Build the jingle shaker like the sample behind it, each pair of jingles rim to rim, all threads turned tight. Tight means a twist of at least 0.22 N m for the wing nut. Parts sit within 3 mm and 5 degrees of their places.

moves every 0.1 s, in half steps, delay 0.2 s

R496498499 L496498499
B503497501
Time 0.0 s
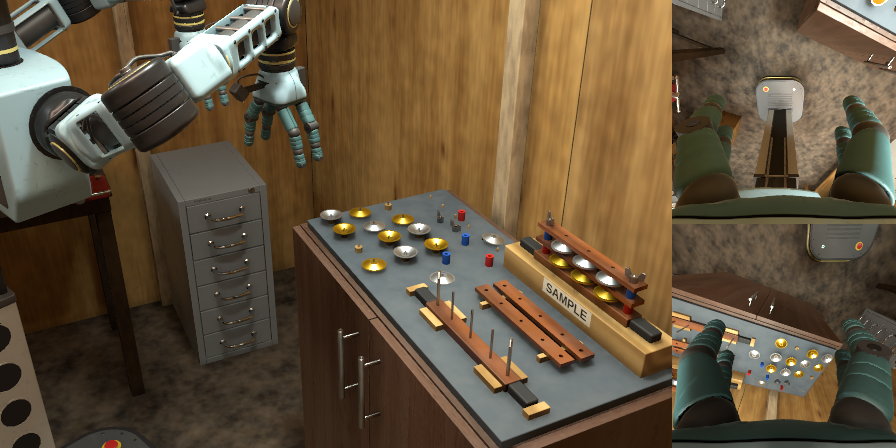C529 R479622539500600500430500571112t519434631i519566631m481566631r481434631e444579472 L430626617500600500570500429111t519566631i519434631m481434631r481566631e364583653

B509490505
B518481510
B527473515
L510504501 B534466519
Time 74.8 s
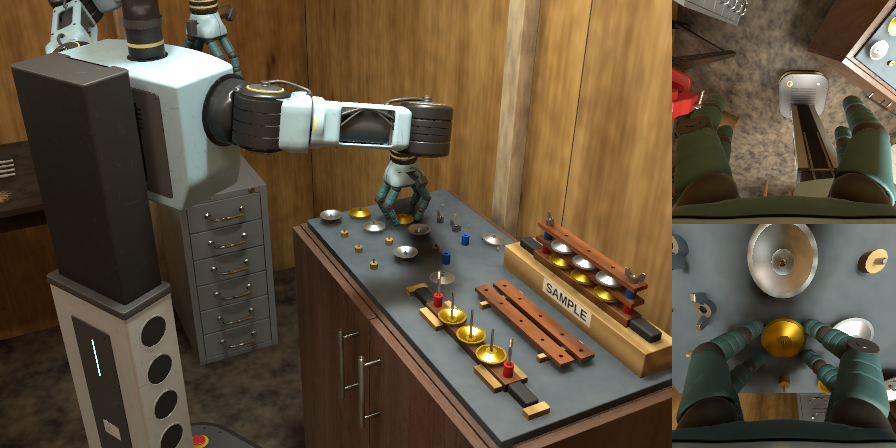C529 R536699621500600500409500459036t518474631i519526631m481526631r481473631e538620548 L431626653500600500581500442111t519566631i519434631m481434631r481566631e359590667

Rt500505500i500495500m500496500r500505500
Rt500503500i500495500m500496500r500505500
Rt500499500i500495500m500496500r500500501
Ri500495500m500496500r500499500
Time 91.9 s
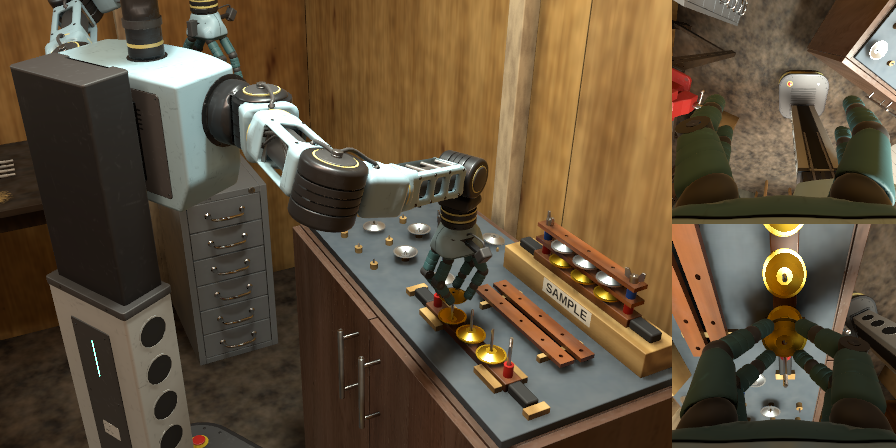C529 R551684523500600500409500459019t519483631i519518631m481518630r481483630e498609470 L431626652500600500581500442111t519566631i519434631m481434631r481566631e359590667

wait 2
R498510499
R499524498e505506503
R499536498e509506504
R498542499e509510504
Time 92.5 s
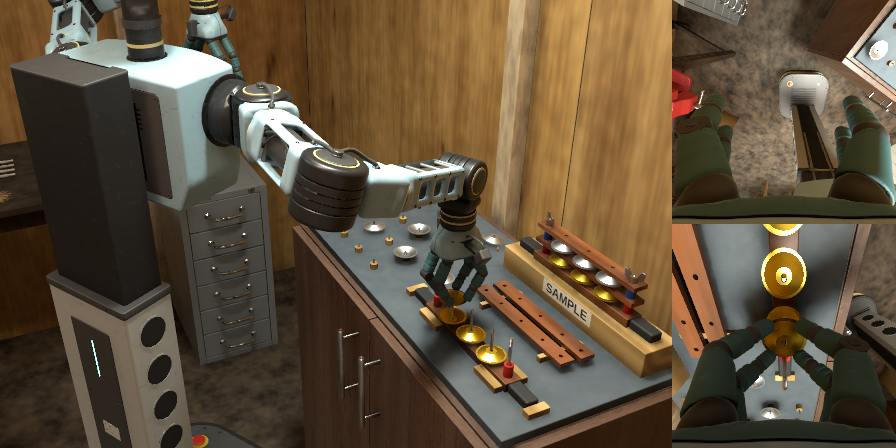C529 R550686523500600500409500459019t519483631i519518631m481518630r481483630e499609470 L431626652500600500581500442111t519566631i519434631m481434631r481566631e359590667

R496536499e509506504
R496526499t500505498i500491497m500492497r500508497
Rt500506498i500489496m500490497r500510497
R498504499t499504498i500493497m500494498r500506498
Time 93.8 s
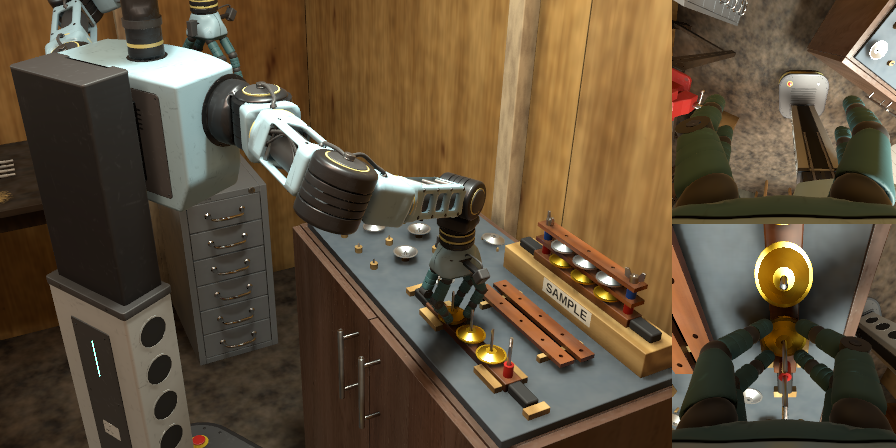C529 R550694523500600500409500459023t519480630i519520630m481519630r481481630e501610471 L431626652500600500581500442111t519566631i519434631m481434631r481566631e359590667

Rt500497500r500496500
Rr500499500
R498496499
R498480499
R498456499
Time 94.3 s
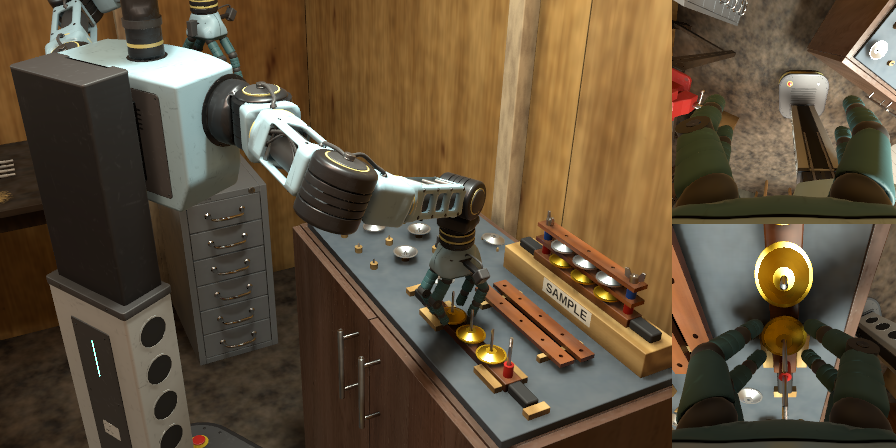C529 R550694523500600500409500459039t519472631i519527631m481527631r481472631e501610471 L431626652500600500581500442111t519566631i519434631m481434631r481566631e359590667

R507420498
R524398496e491500496
R567424491
R607474487
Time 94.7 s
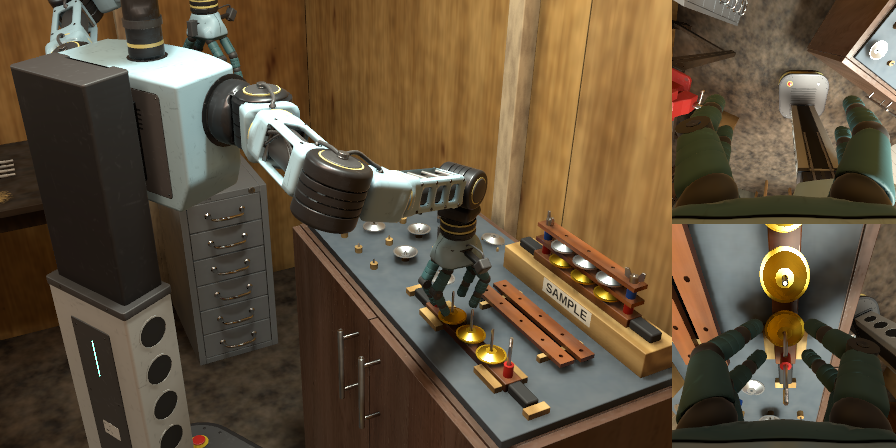C529 R551687523500600500409500459039t519472631i519528631m481527631r481472631e499609471 L432626652500600500581500442111t519566631i519434631m481434631r481566631e359590667

R630522484
R626550483
R590558488
R550552492e543510534
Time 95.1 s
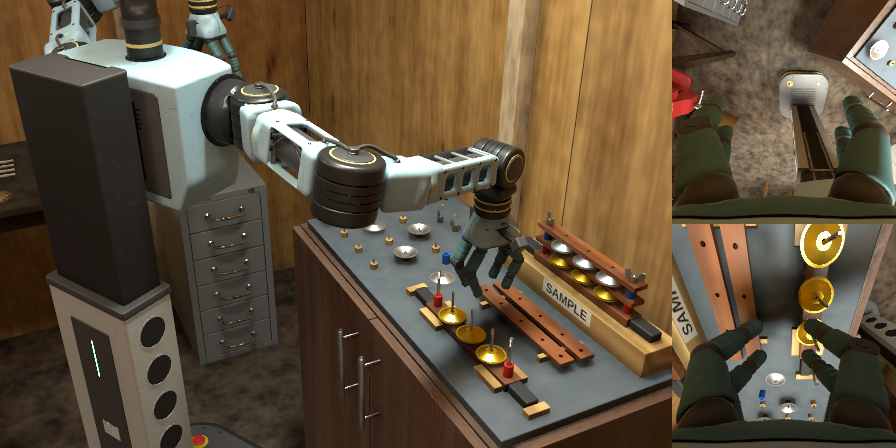C529 R567680521499600501409500459039t519472631i519528631m481527631r481472631e507610475 L431626652500600500581500442111t519566631i519434631m481434631r481566631e359590667

R518532494
R505514497
hold
hold
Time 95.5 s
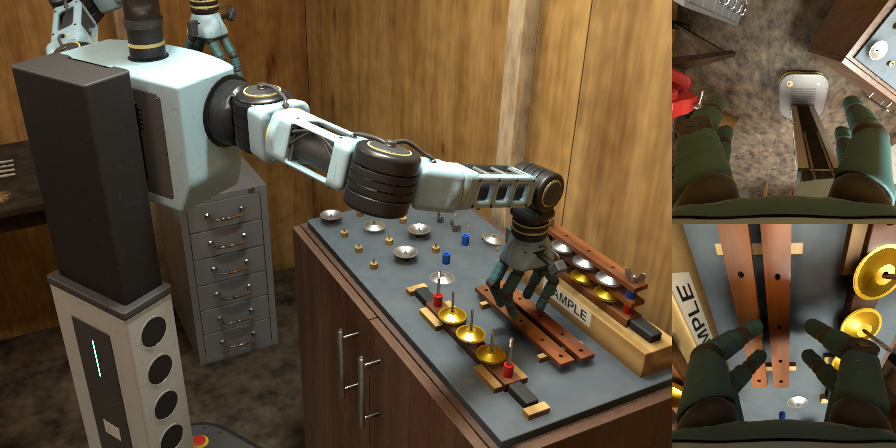C529 R579689519499600500409499459039t519472631i519528631m481527631r481472631e516611481 L432626652500600500581500442111t519566631i519434631m481434631r481566631e359590667

hold
R498512499t500504500i500496500m500497500r500503500
R496522501t500503499i500494499m500494499r500505499
R496528501t500503500i500497500m500497500r500503500
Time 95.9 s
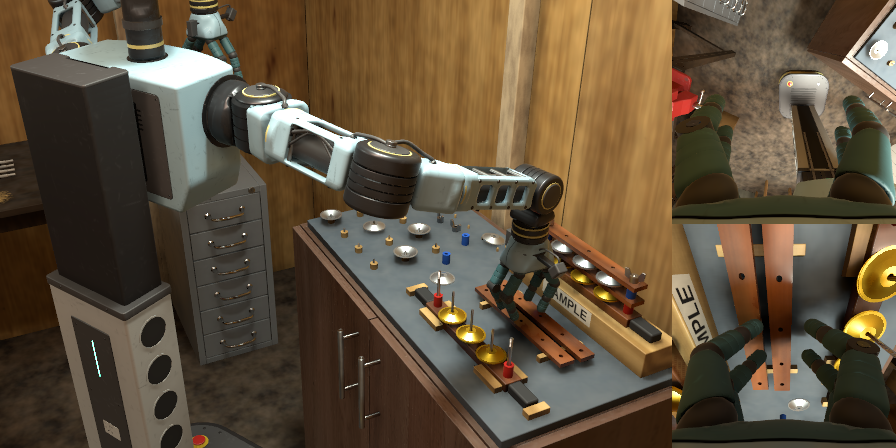C529 R579690519500600500409500459039t519472631i519528631m481527631r481472631e516611482 L432626652500600500581500442111t519566631i519434631m481434631r481566631e359590667

R498526501t500503500i500495499m500494499r500506499
R498520499t500499500i500500501m500499500r500499500
R498514499t500500501i500501500m500501500r500499500
hold
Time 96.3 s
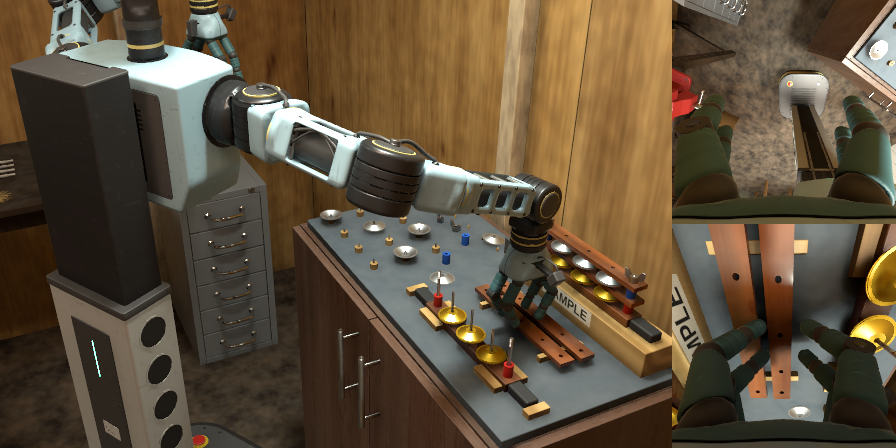C529 R579695519500600500409500459030t519476631i519523631m481522631r481477630e518611483 L431626652500600500581500442111t519566631i519434631m481434631r481566631e359590667

R496502499t500501500i500501500
R494500498
R491498496
R487498495
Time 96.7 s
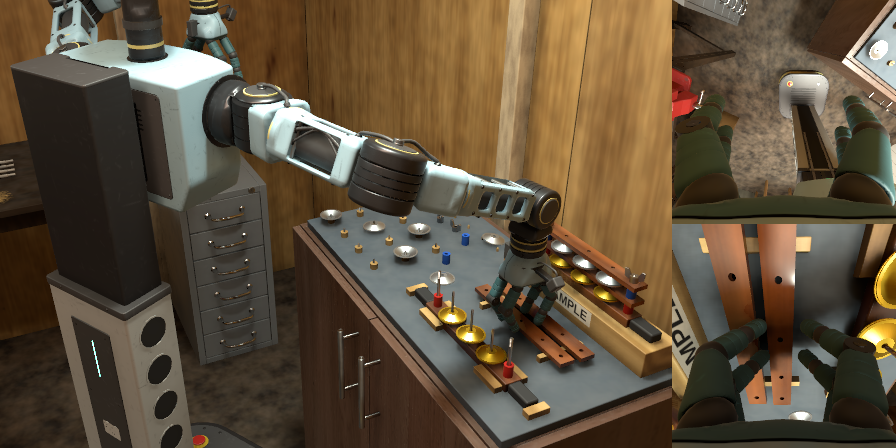C529 R579696519500600500409500459032t519476631i519524631m481524631r481476631e518611483 L431626652500600500581500442111t519566631i519434631m481434631r481566631e359590667

R485498494
R487498495
R489498495
hold
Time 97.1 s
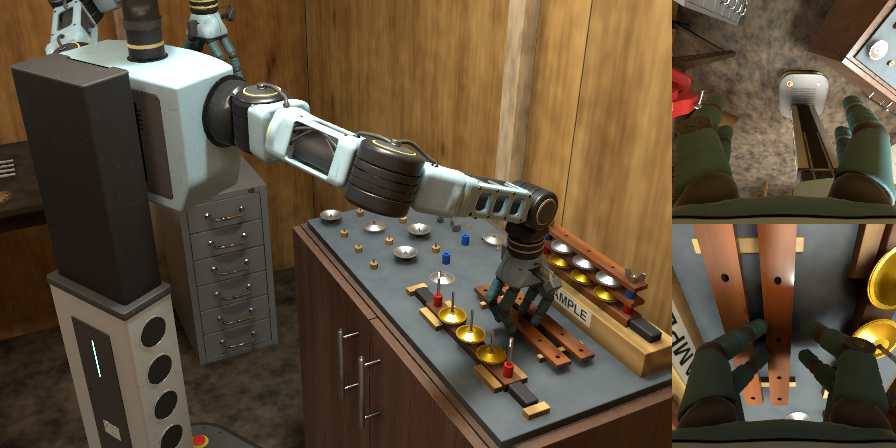C529 R578696518500600500409500459032t519476631i519524631m481524631r481476631e517611482 L431626652500600500581500442111t519566631i519434631m481434631r481566631e359590667

R494498498
hold
hold
hold
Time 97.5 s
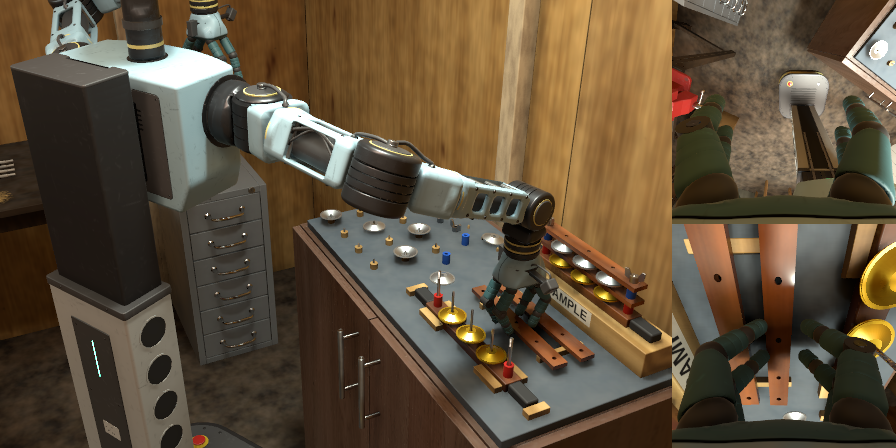C529 R577696518500600500409500459032t519476631i519524631m481524631r481476631e516611481 L431626652500600500581500442111t519566631i519434631m481434631r481566631e359590667

hold
R501500502500504500500
R505504503500506500500
R505508503
R502510501
R498508499
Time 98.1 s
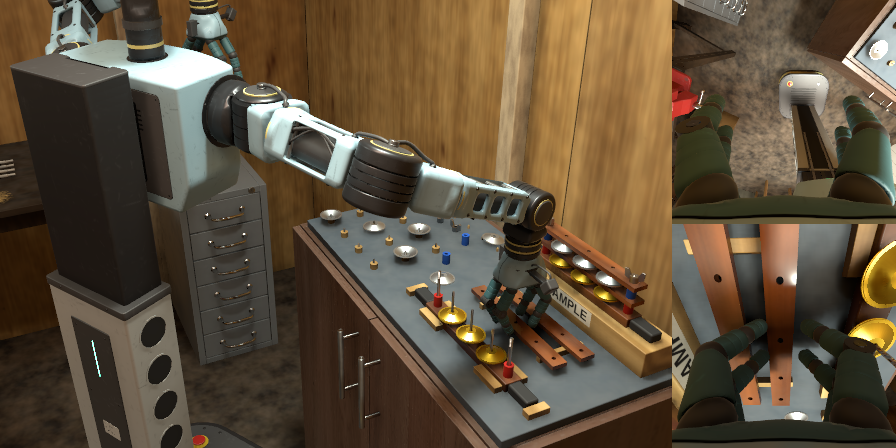C529 R577697518500600500408500461032t519476631i519524631m481524631r481476631e517611482 L431626652500600500581500442111t519566631i519434631m481434631r481566631e359590667

hold
hold
hold
hold
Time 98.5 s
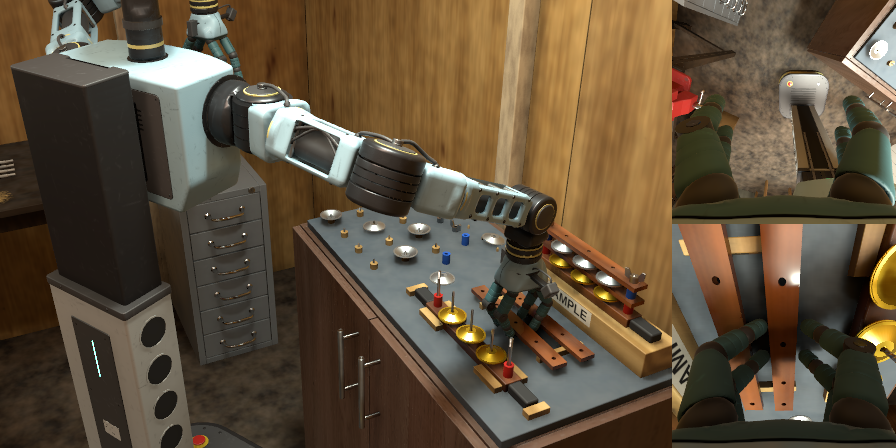C529 R578698518500600500408500462032t519476631i519524631m481524631r481476631e518611483 L431626652500600500581500442111t519566631i519434631m481434631r481566631e359590667

hold
Rt500505500i500495500m500496500r500504500
hold
Ri500495500m500496500
Rt500499500i500501500m500496500r500504500
Rt500501500i500498499m500499500r500501500
Rt500506498i500492497m500493498r500506498
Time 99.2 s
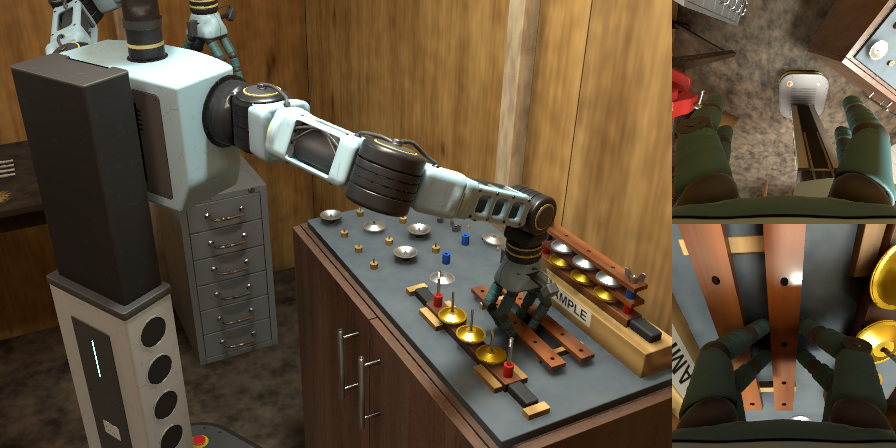C529 R578698518500600500408500462025t519480631i519521631m481521631r481479631e518611483 L431626652500600500581500442111t519566631i519434631m481434631r481566631e359590667

Rt500510497i500485495m500487495r500513496
Rt500511496i500483494m500483494r500516494
R498488501
R498468501r500515495
R492436498e478504482
R485400494500498500500
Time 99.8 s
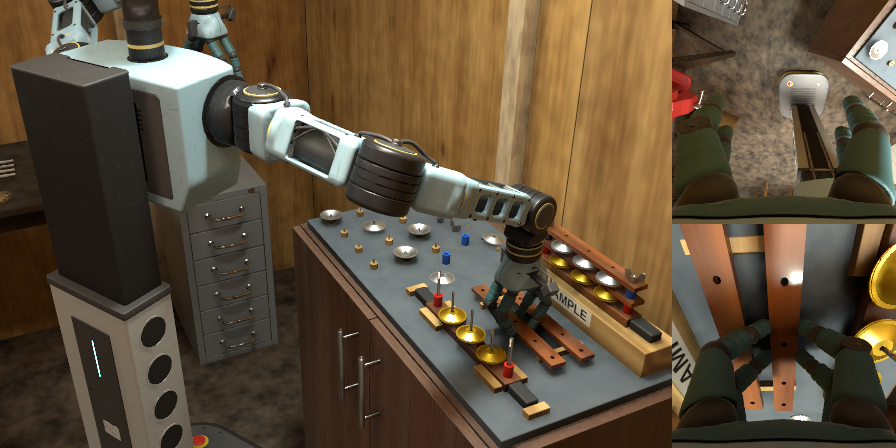C529 R578697518500600500408500462023t519481630i519520631m481519631r481480630e518611483 L432626652500600500581500442111t519566631i519434631m481434631r481566631e359590667

R461386482
R428396467500496500500
R416430459
R427472464e434498466
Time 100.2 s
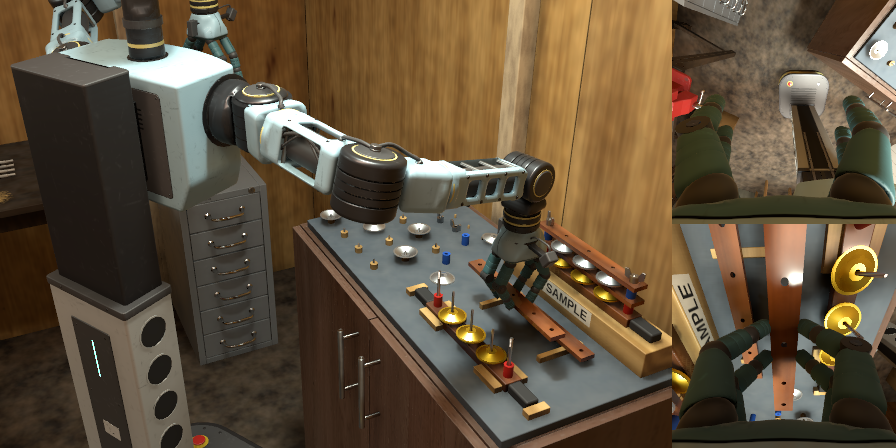C529 R574681517501600500408501461023t519481630i519520631m481519631r481480630e512611478 L432626652500600500581500442111t519566631i519434631m481434631r481566631e359590667

R452498477499498502500e459506481
R478508490e485506494
hold
R496500499499500502500
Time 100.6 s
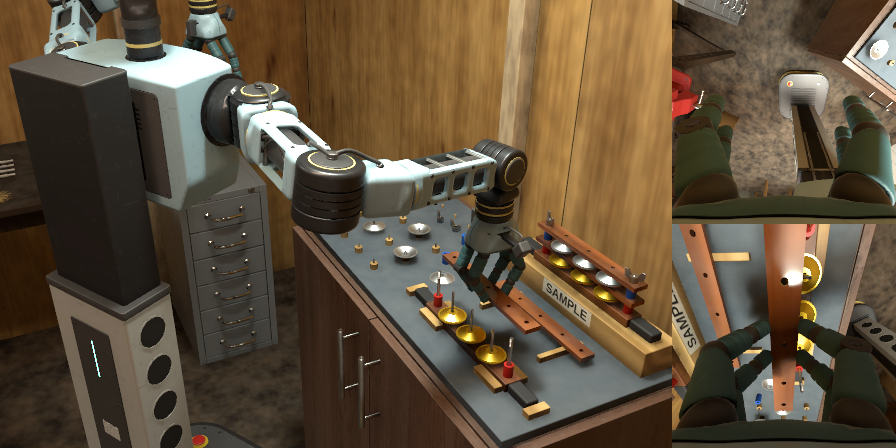C529 R562676511501600500409501459023t519481630i519520631m481519631r481480630e499610470 L431626652500600500581500442111t519566631i519434631m481434631r481566631e359590667

hold
hold
R494498498
R492498498
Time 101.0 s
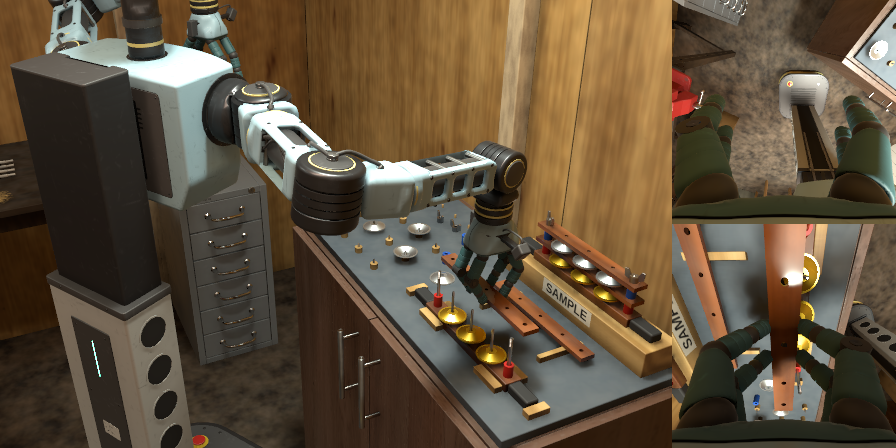C529 R562676511500600500409500459023t519481630i519520631m481519631r481480630e498610470 L432626652500600500581500442111t519566631i519434631m481434631r481566631e359590667

R489500495500498500500
R487498495
R485498494
R485498494500498500500
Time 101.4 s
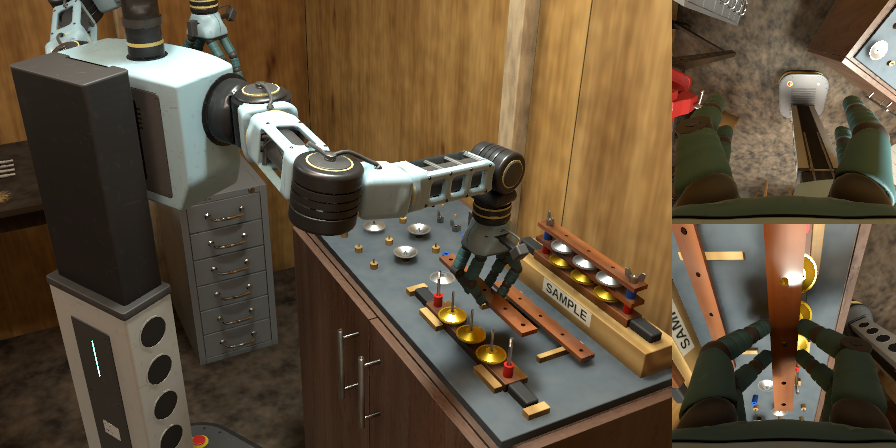C529 R561676511500600500409500459023t519481630i519520631m481519631r481480630e498610470 L432626652500600500581500442111t519566631i519434631m481434631r481566631e359590667

R485498494
R485500494
R485500494
R484500492
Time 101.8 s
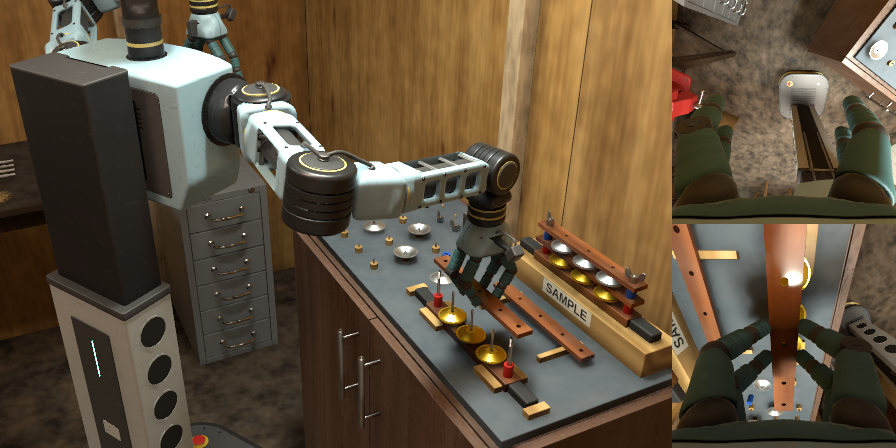C529 R559676510500600500409500458023t519481630i519520631m481519631r481480630e495610469 L431626652500600500581500442111t519566631i519434631m481434631r481566631e359590667

R487500493
R491504496
R494510498
R496512499
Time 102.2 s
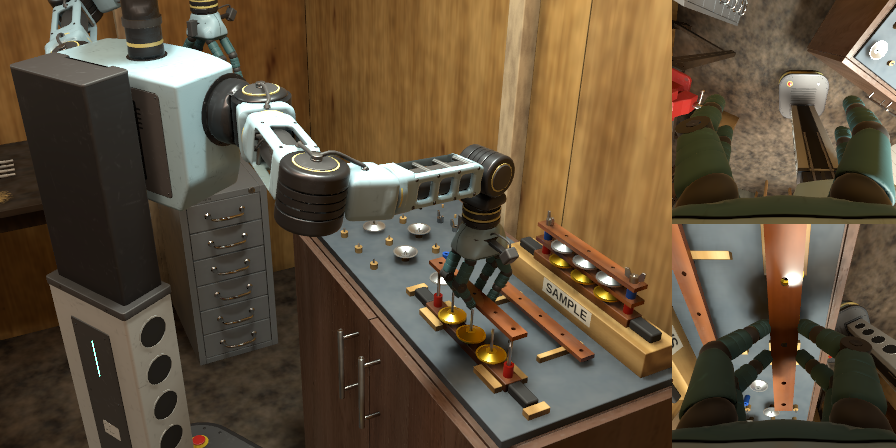C529 R557676509500600500409500458023t519481630i519520631m481519631r481480630e493609468 L431626652500600500581500442111t519566631i519434631m481434631r481566631e359590667

R496512499
R498512499
R498512499
R498512499
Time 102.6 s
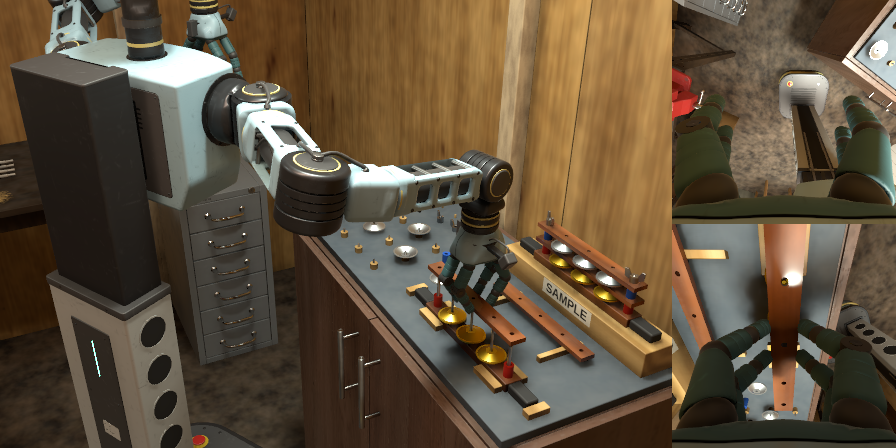C529 R556679509500600500409500458023t519481630i519520631m481519631r481480630e493609468 L432626652500600500581500442111t519566631i519434631m481434631r481566631e359590667

R496510499
R496512499
R498512499
R498510499
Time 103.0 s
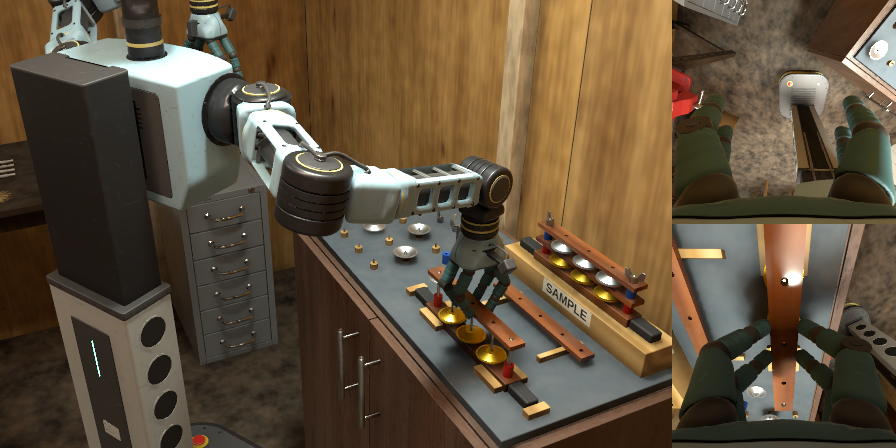C529 R556682508500600500409500458023t519481630i519520631m481519631r481480630e494609468 L431626652500600500581500442111t519566631i519434631m481434631r481566631e359590667

R498506499
hold
hold
hold
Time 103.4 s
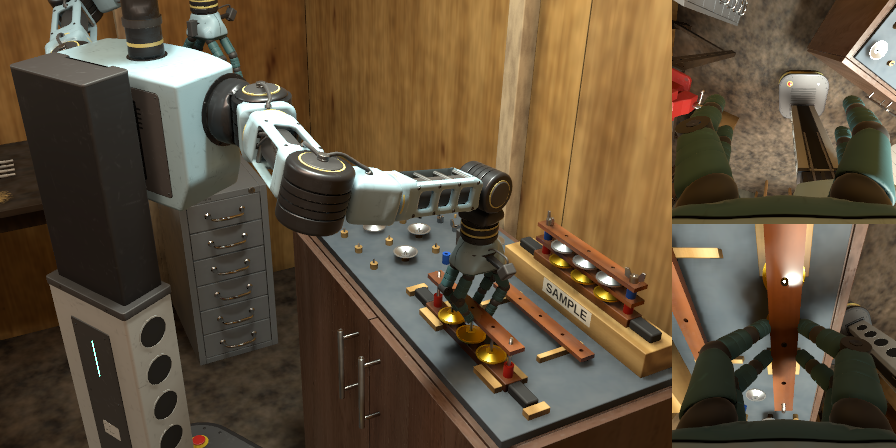C529 R557683509500600500409500458023t519481630i519520631m481519631r481480630e494609469 L432626652500600500581500442111t519566631i519434631m481434631r481566631e359590667

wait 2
R498510499e500508500
R498520499e502508501
R498530499e502512501
R496534499e504506501
R496530499
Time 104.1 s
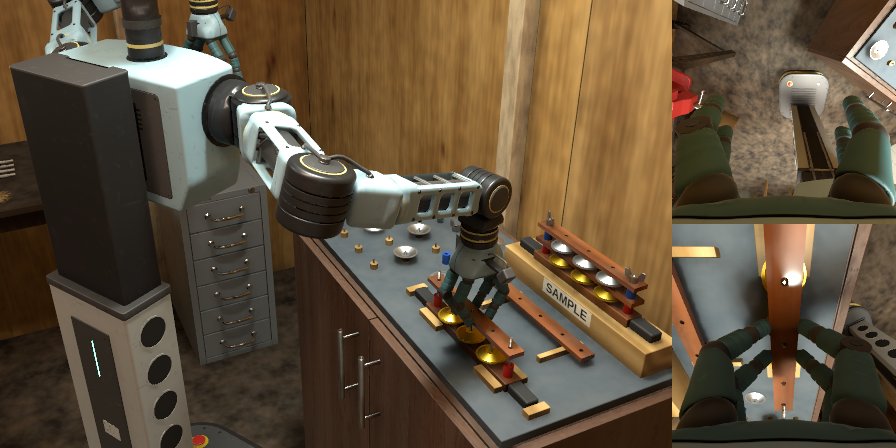C529 R557686509500600500409500458023t519481630i519520631m481519631r481480630e494610469 L431626652500600500581500442111t519566631i519434631m481434631r481566631e359590667

R498522499
R498510499
hold
hold
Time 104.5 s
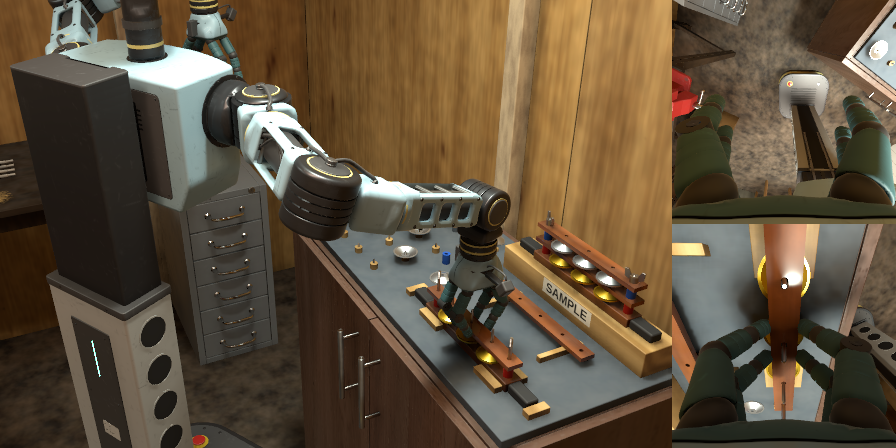C529 R557691509500600500409500458023t519481630i519520631m481519631r481480630e496611469 L432626652500600500581500442111t519566631i519434631m481434631r481566631e359590667

hold
hold
hold
R496498501
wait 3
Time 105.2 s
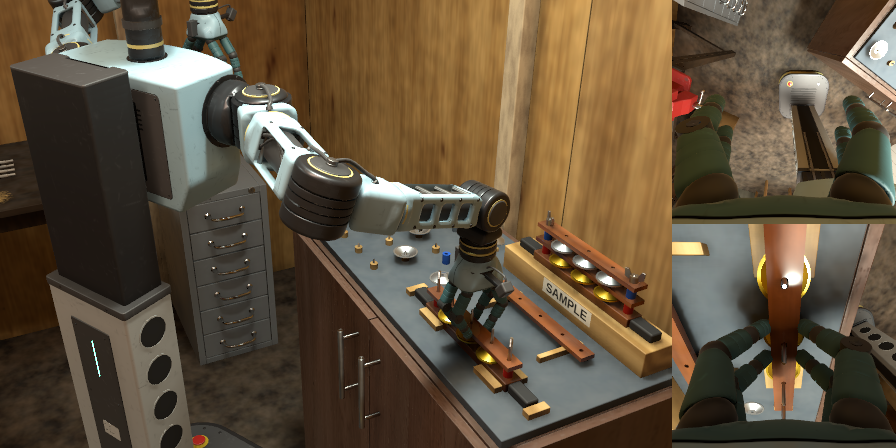C529 R556691509500600500409500458023t519481630i519520631m481519631r481480630e496611469 L432626652500600500581500442111t519566631i519434631m481434631r481566631e359590667

Rt500505499i500492498m500492498r500508498
Rt499500500i500501500m500499500r500499500
Rt500498500i500502500m500502500r500498500
Rt500497500i500503500m500503500r500497500
hold
Rt500498500r500498500
Rt500498500i500501500m500502500
Rt500498500i500501500m500502500
R499488498i500501500r500499500
R498470499i500501500
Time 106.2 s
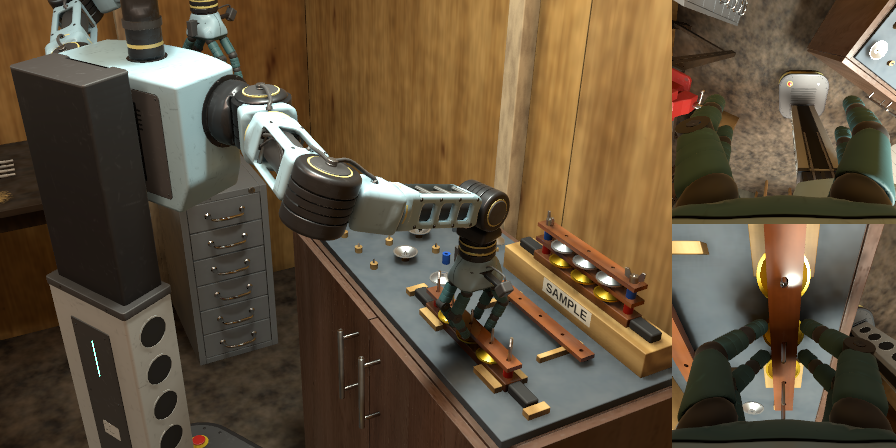C529 R556691509500600500409500458031t519476631i519524631m481523631r481476631e496611469 L431626652500600500581500442111t519566631i519434631m481434631r481566631e359590667

R497440510
R499410529e498496499
R500412562502492501500
R504444602502480501500
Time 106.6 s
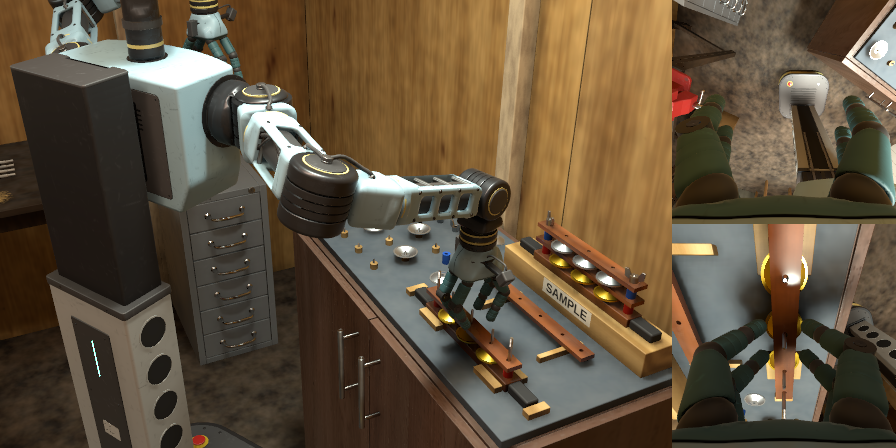C529 R556682510500600500409500458033t519476631i519524631m481525631r481476631e495610469 L432626652500600500581500442111t519566631i519434631m481434631r481566631e359590667

R508482636500468500500
R509502653500460500500e605502558
R508510657500456500500e609504574
R506510657500454500500e607504588
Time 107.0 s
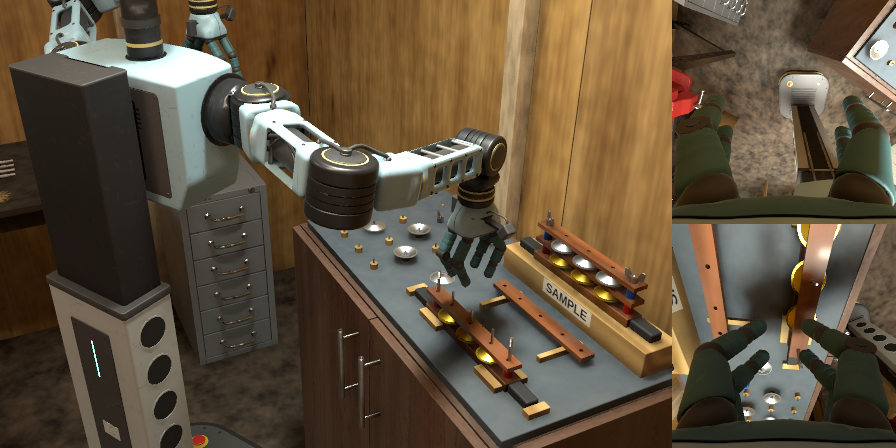C529 R558676528500600500416500446033t519475631i519525631m481525631r481476631e503609472 L431626652500600500581500442111t519566631i519434631m481434631r481566631e359590667

R506510657502454499500
R506510657502454499500
R506510657502454499500
R506510659502454499500
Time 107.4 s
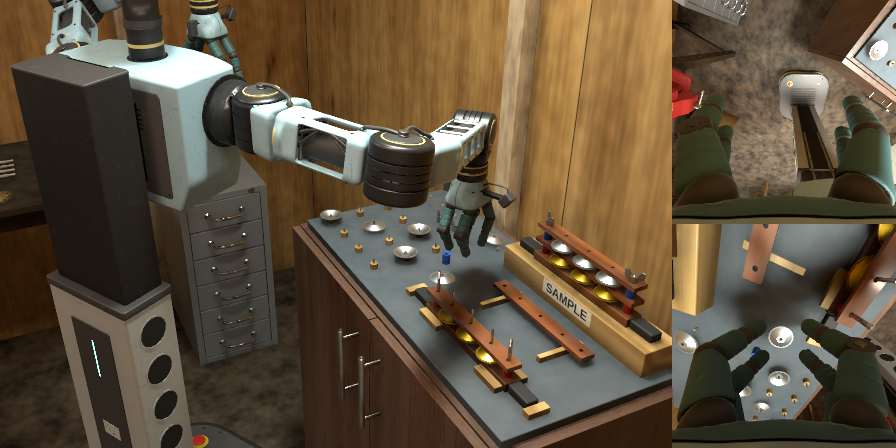C529 R560678556499600499434499425033t519475631i519525631m481525631r481476631e522610487 L432626652500600500581500442111t519566631i519434631m481434631r481566631e359590667

R507516655502456499500
R507526649502464499500e545506638
R506536619502474499500e530506624
R503544577
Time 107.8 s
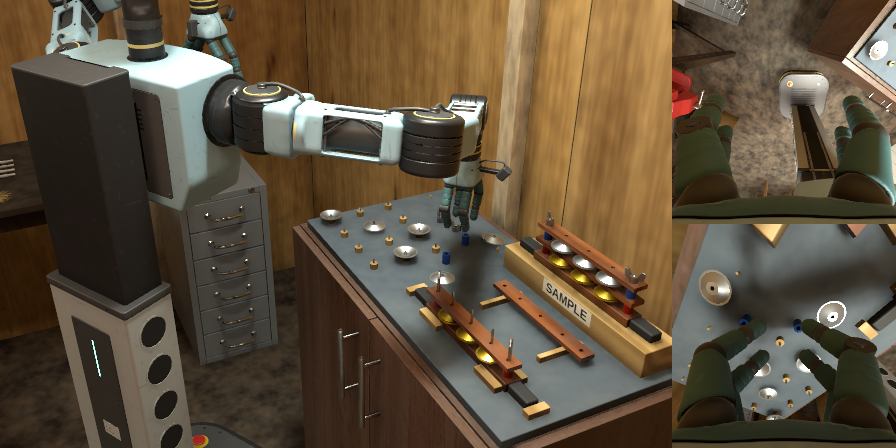C529 R562681587499600499459499409033t519475631i519525631m481525631r481476631e538611516 L431626652500600500581500442111t519566631i519434631m481434631r481566631e359590667

R501538537
hold
R500508500
hold
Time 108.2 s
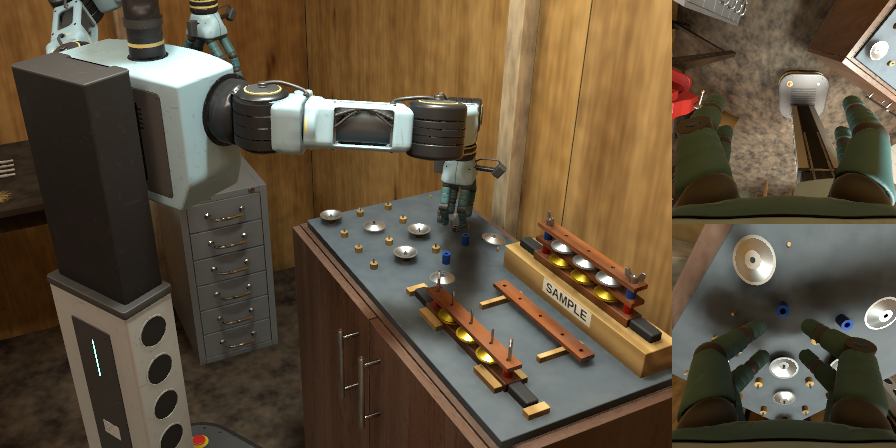C529 R562688598499600500464500407033t519475631i519525631m481525631r481476631e540612527 L431626653500600500581500442111t519566631i519434631m481434631r481566631e359590667

hold
hold
hold
R499508498t500503500i500496500m500496500r500503500
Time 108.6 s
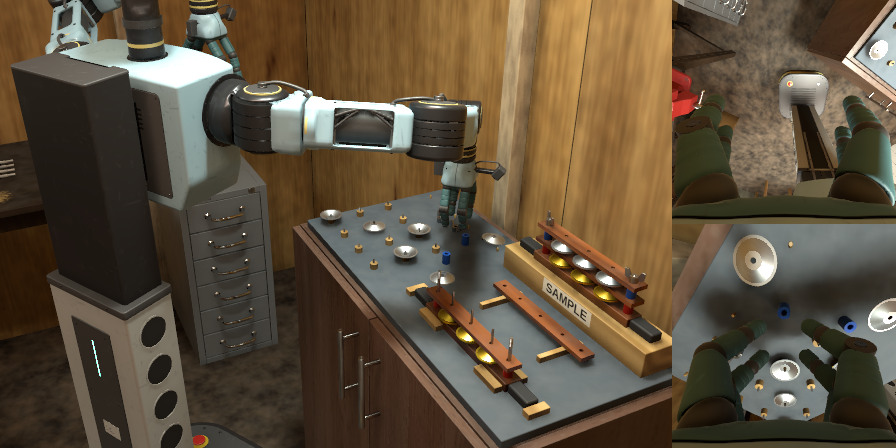C529 R562688597500600500464500407033t519475631i519525631m481525631r481476631e540612527 L431626652500600500581500442111t519566631i519434631m481434631r481566631e359590667

R499520498i500495499m500495499r500504499
R499536498i500497500m500497500r500503500
R500546500t500503499i500495499m500495499r500505499
R498542499t500501501i500500501m500500501r500501501
